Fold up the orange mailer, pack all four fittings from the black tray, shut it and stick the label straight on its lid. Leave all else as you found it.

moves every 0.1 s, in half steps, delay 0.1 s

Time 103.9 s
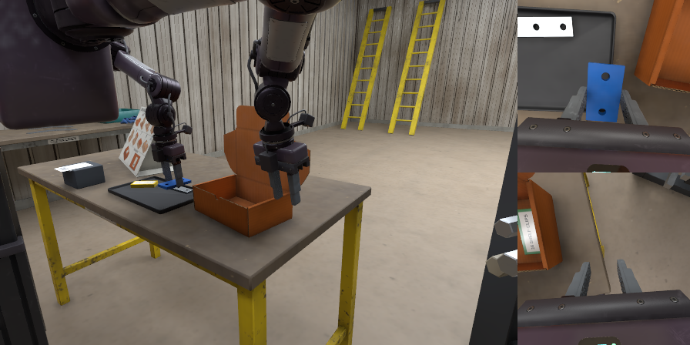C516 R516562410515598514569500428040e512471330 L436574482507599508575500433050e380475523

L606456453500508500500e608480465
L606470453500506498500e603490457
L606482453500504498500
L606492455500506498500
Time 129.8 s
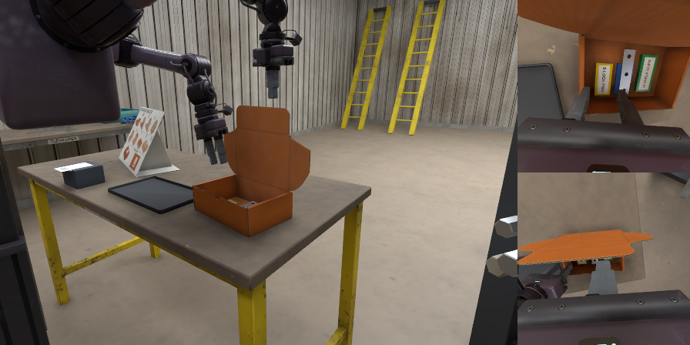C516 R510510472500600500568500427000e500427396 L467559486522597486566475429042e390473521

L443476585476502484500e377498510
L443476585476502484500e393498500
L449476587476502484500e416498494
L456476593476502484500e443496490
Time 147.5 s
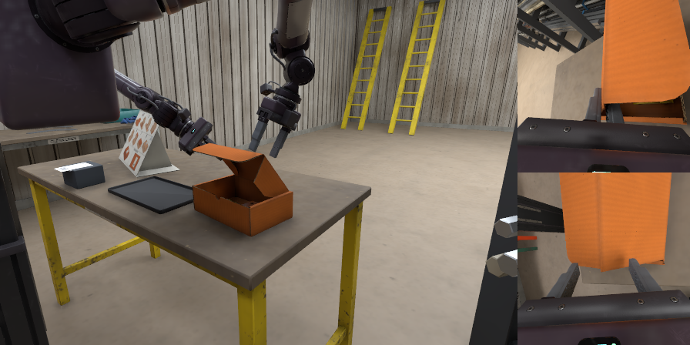C516 R501544447460591488562537569075e517452383 L473555485579560487443563448006e356478522

R431504559485500480500e455486600
R436506551487500480500e448482591
R450512525494500485500
R465518501501500490500
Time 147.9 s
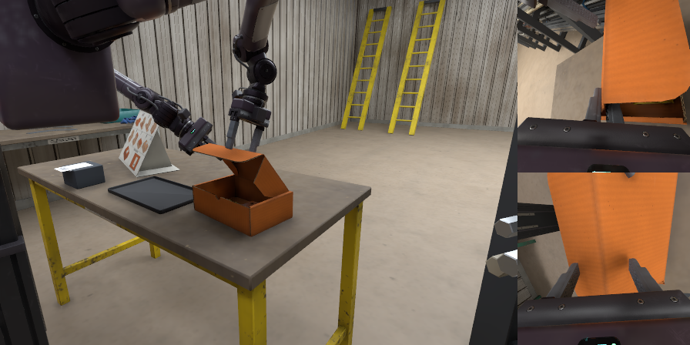C516 R486545459474594477568535565075e507449404 L473555485579560487443564448006e356478522

R483512491 L500500498
hold
R497502493500500502500
hold
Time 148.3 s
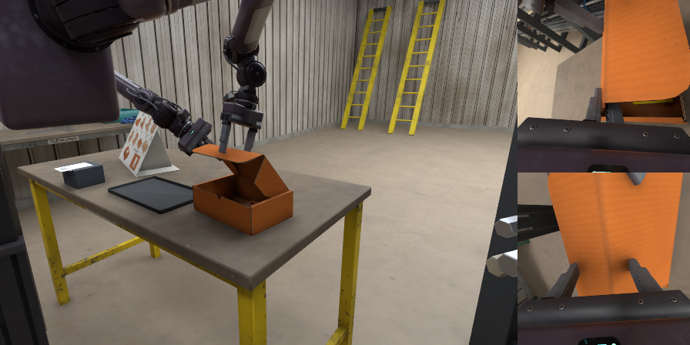C516 R484547458477595478569531565076e507449405 L472555486580559487444564448006e355479522

L502498498500498498540
L502498498500498498540
L502496500500500500540
L502496500500500500540
L502498498500498498540
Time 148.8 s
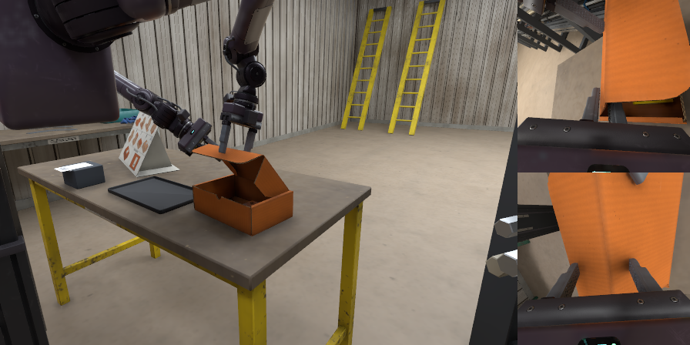C516 R483547458477595478569532565075e507449405 L472555486580559487444564448019e355479522

L501500496500498500540
L499498494500500500529
hold
hold
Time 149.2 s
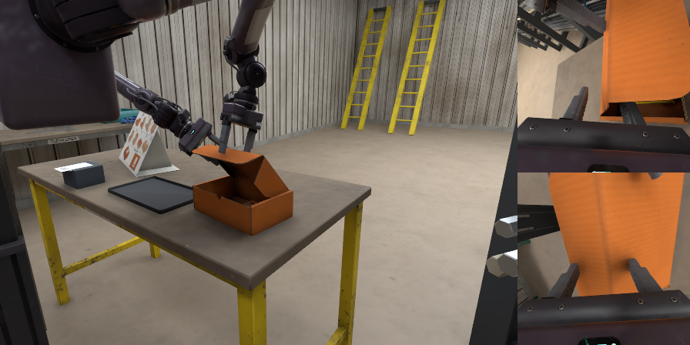C516 R483547458477595478569532565075e507449405 L473555486580559487444564447046e355479522

hold
hold
hold
L498498498
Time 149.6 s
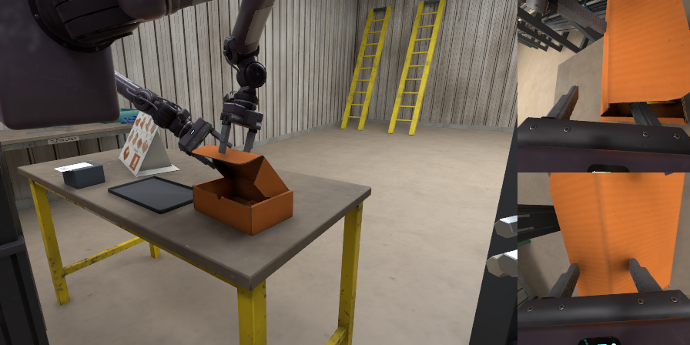C516 R483548458476595478569532565075e507449405 L472555486580559487444564447075e355479522

L483490504
L466482511
L453476517
L451476519500500502500
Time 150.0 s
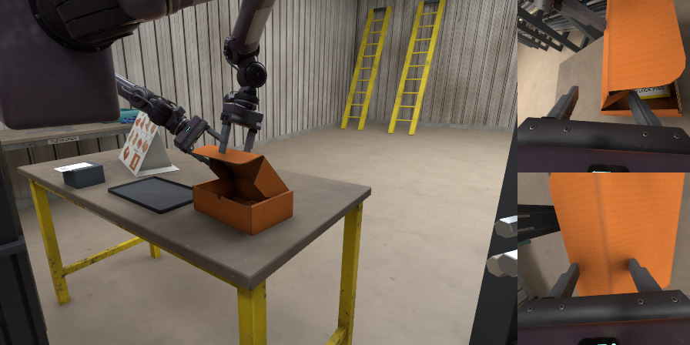C516 R483547458476595478569532565075e507449405 L468553488580559487445564447075e350477521

L463492519496498516500
L478512515491494531500
L494530513488490543500
L506542513486488551500
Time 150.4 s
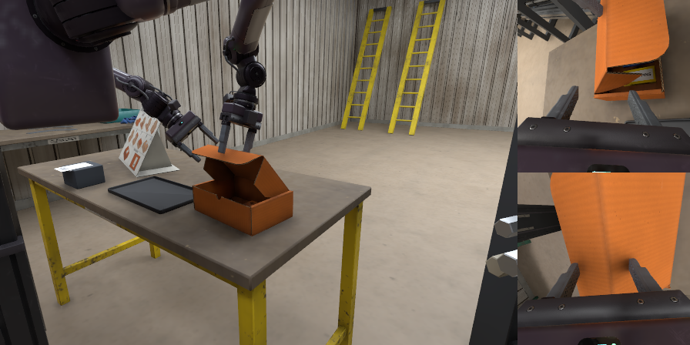C516 R483547458476595478569532565075e507449405 L460553492571570486437553443075e343474519

L508544511486488555500
Re497502506 L507542509486488555500e619478514
L505542507486488553500
L503542505489488549500
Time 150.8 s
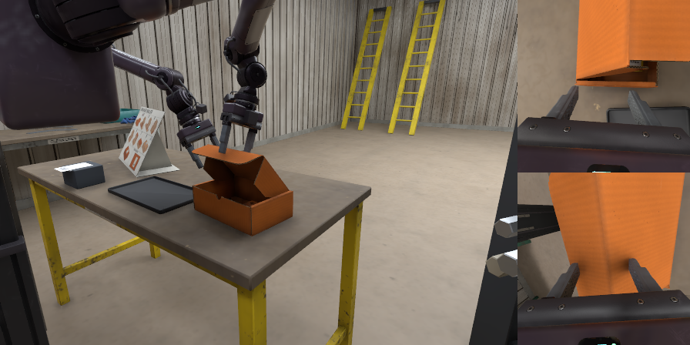C516 R483548458476595478569532565075e507449405 L462563495540590482429518432075e364470524

L509544495493492531500
R497500495500500498500 L512546486496498512500
R493510495507496493500 L506540487499500504500
R489520492512492488500 L501528494
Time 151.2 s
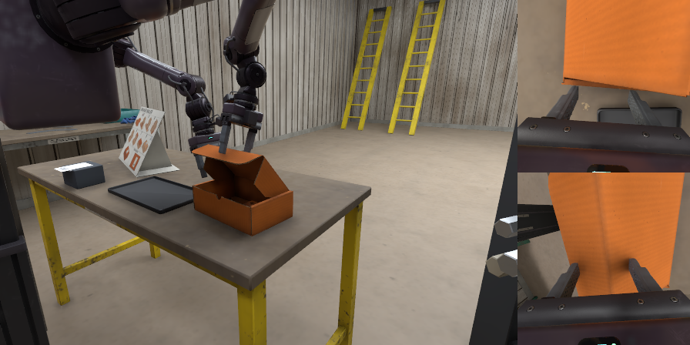C516 R483548458478595479569531566075e507449405 L464573494522595478430500428075e382472523

R485526490517494482500 L500514498
R487528490521498479500
R495528495521498481500
R504526503521500481500
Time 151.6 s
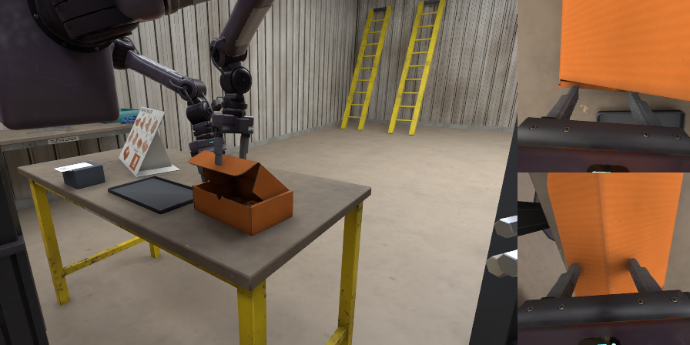C516 R481554456492599492569511571075e509450401 L464575494522595478430500428075e384474523

R509528507516500484500
R510526512512500490500
R514526514
R516524514
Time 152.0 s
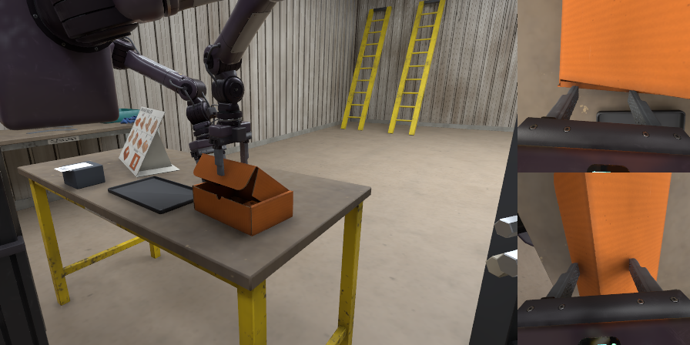C516 R483559458502600502570497572075e510451400 L464575494522595478430500428075e384474522

R513522510502500498500
R507522505505500495500
R502520500512500490500
R499520496516500484500
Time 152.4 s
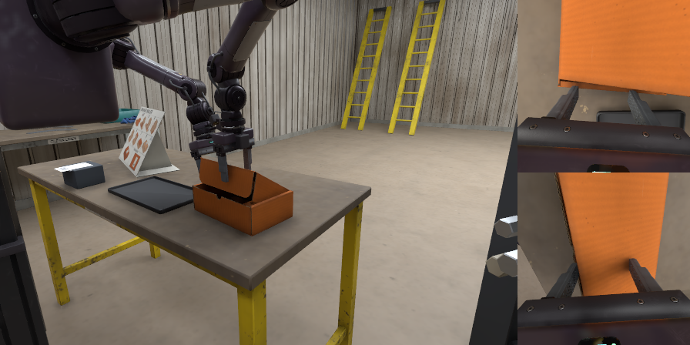C516 R485564460505600505570494572076e510454402 L464575494522595478430500428075e384474522

R497520493517500482500
R493518491514500486500
R486510486502500498500
R483502481486500514500
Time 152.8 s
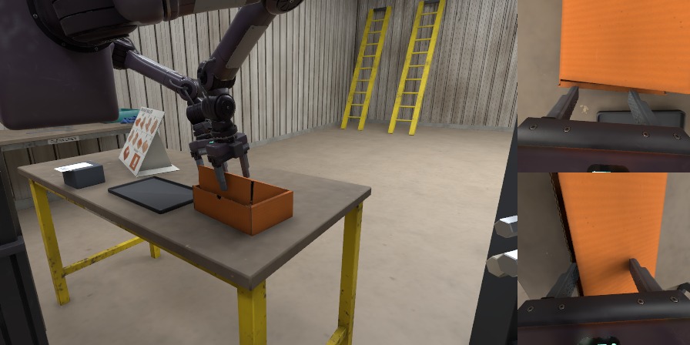C516 R483568459515598515568479570077e511456402 L464575494522595478430500428075e384474523

R483504481478500523500
R484512484478500523500
R490520488486500514500
R493524491
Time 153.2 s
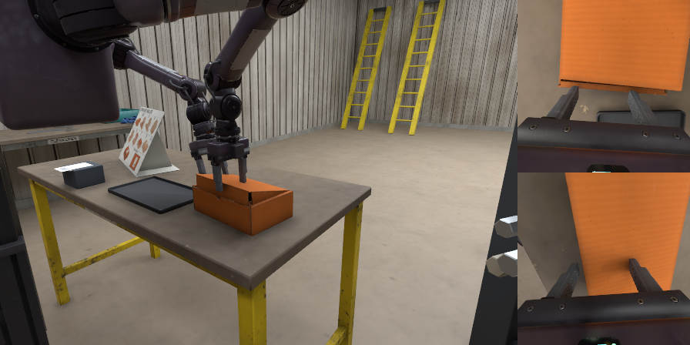C516 R481570456501600502570498571075e511458402 L464575494522595478430500428075e384474523

R497524495
R499522496
R498514498
R498508498
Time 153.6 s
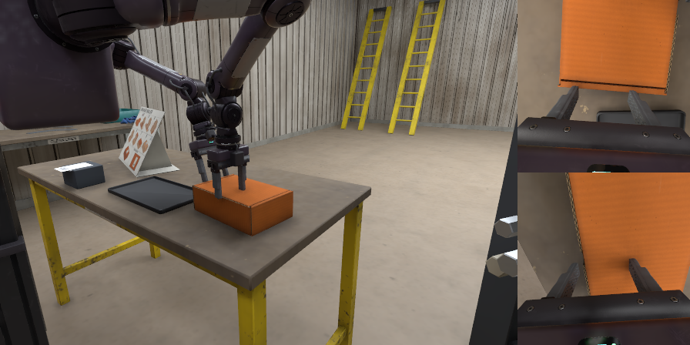C516 R480575456500600501570499572075e511461403 L464575494522595478430500428075e384474523

hold
hold
R503482494498500502460 L495480503
R507460491498502502460 L488454510500496500500
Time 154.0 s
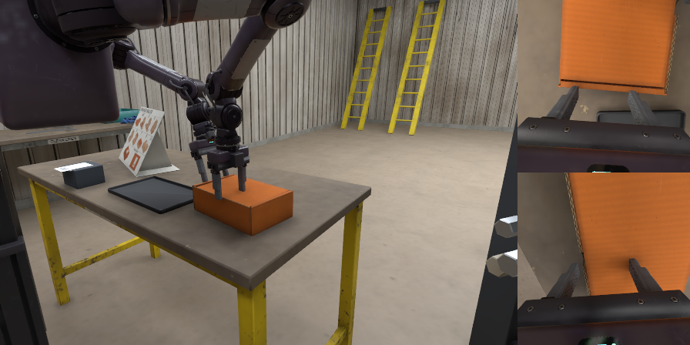C516 R480575456501600501570499571075e511462404 L464575494522595478430500428075e384474522

R518442490501516506460 L472440528492476501500
R524440487501534508500e517472454 L451444547484454502500
R532452491500548512460e517484452 L436456565479436505500
R535466495500554514460 L430466577475426506500
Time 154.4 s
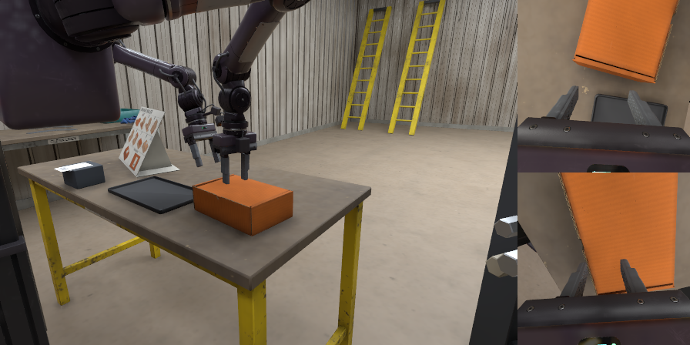C516 R485563454496600501581503558042e513456396 L457563502527594477450493414075e372470524

R539474496500558514465 L429472581473422506500
R539474496500558514500 L431470581473422504500
R539472494500558514500 L429470581473424504500
R539472494500556514500 L429470581473424506500
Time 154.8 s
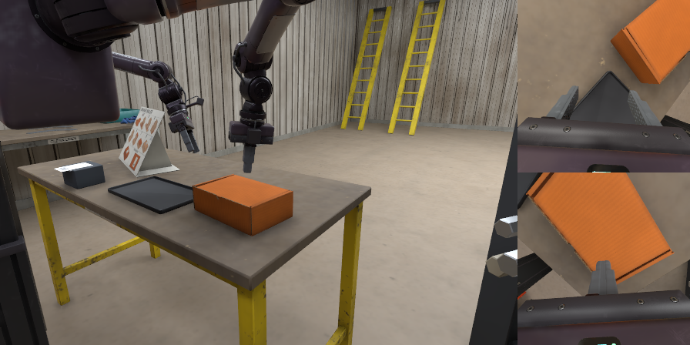C516 R493557453486599505597513518000e517457385 L441557520537590477506472404075e348471521

R539472496500556514500 L429470581473422506500
R539474496500558514500 L429472581473422506500
R539472496500558514500 L429472581473422506500
R539472494500556514500 L429472583475424506500
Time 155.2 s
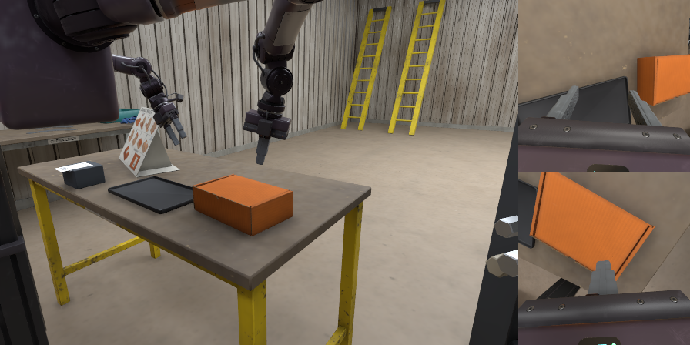C516 R502551453479597512594524475000e520459375 L425551538546587483559456432075e331471514

R539474496500554514500e503504464 L432472577475428504500
R537476495500552514500e500502472 L437476570477434505500
R531480496501540510500 L452480554483448504500
R521486497501528506500 L466486535490464502500
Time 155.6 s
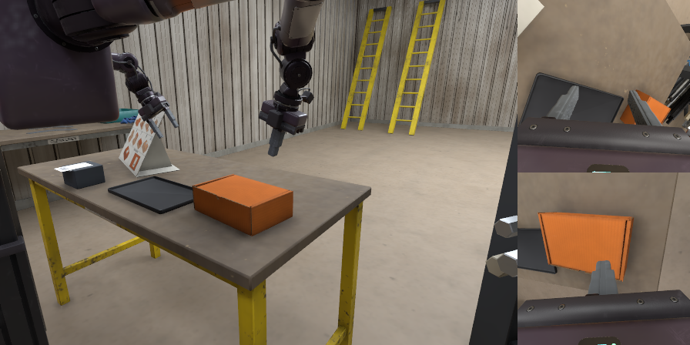C516 R510546453475595521574533441000e520460366 L410545555550586492584450480075e323471508

R510492498500514502500 L483492518496482501500
R503496496500504500500
hold
hold
L501498496500500500500
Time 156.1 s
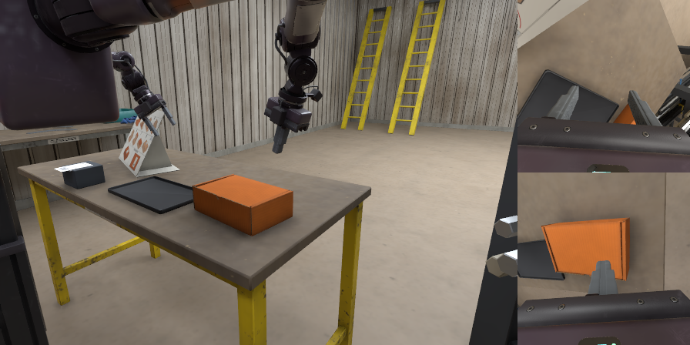C516 R512544453476594524567534434000e520460363 L407544559550587495586450492075e322472507

hold
R501500496
hold
R501500496
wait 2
B498502504
B493507515
B485513530
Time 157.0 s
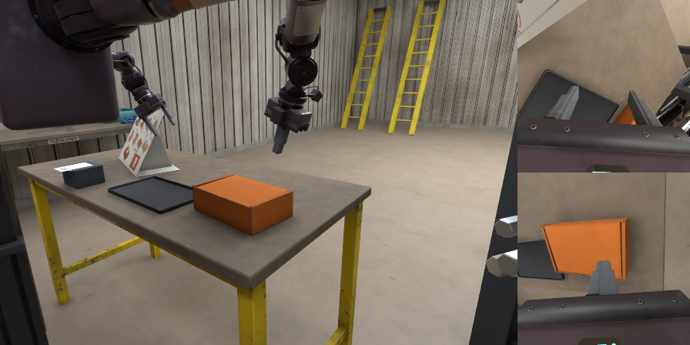C516 R512544453476594524567534434000e520460364 L407544559550587495586450492075e321472507

B477520545
R488494498 B471525557
B467529565
B465530569
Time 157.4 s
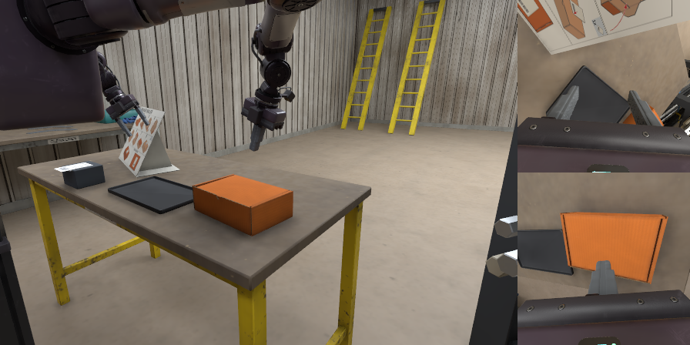C516 R492545466473594521575534444000e511460379 L374544558550587502587450503075e295472496

B465530569
B467528565
B471525558
B477520547
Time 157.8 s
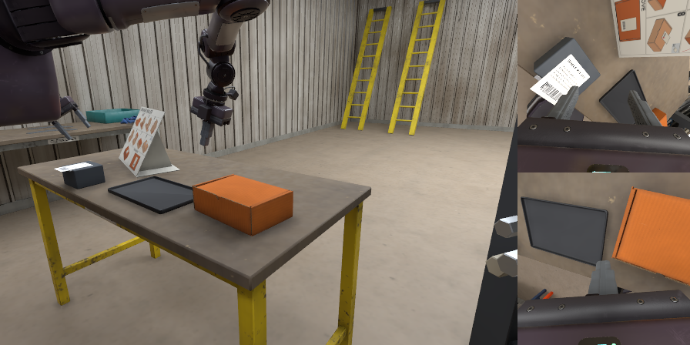C516 R454544483470594514585534460000e492460402 L320544549549586512584450521075e257472472

B484514532
B492507516
hold
hold
